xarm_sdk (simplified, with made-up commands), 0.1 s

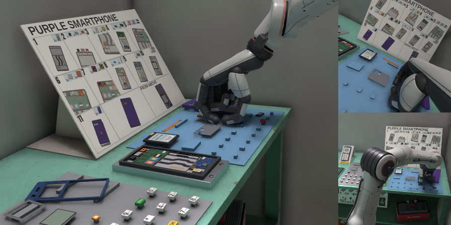R 633 -229 761, -1 18 -98, 100 -3 -2, 0, tips 24 52 155, 26 79 157, 9 61 99, -14 57 89, -30 57 80. Base. Camera 281 654 1098, 47 -83 -30, -88 -47 -5
arm.set_servo_cartesian([632.9, -229.2, 761.0, -179.0, -10.6, 88.0])
arm.set_gripper_position(0)
arm.move_thumb(24.5, 52.2, 155.0)
arm.move_index(26.2, 78.6, 157.3)
arm.move_middle(9.4, 61.5, 99.2)
arm.move_ring(-14.2, 57.0, 88.9)
arm.move_little(-30.1, 56.6, 80.2)
base.move(0.0, 0.0, 0.0)

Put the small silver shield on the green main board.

arm.set_servo_cartesian([632.8, -229.0, 760.3, -179.0, -10.6, 88.0])
arm.move_thumb(25.2, 56.2, 153.8)
arm.move_index(26.9, 74.9, 156.1)
arm.move_middle(9.4, 62.5, 96.2)
arm.move_ring(-14.2, 58.0, 85.9)
arm.move_little(-30.1, 57.6, 77.2)
base.move(0.0, 0.1, 0.0)
